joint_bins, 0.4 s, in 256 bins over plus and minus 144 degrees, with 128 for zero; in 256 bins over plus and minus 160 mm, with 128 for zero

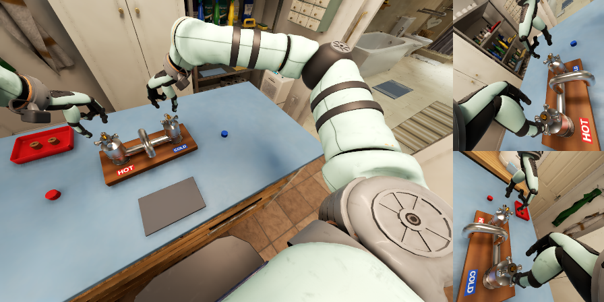R joints 97 61 -73 98 111 -64 29, 557 -90 172, 0 0 -100, 65 76 0, 25, tips 13 13 105, 13 65 105, 5 37 62. L joints 111 63 -90 103 108 -54 39, 549 88 170, -1 0 -100, -74 68 1, 26, tips 13 -12 105, 13 -66 106, 5 -36 63. Torso joints 212. Base. Camera 149 -41 466, 49 -36 -79, -49 -87 8

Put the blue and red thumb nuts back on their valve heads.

128 128 128 128 128 128 128 82 128 128 128 128 128 128 128 128 128 128 128 128 128 128 128 128 255 128 145 126 133 112 126 127 89 159 128 128 128 128
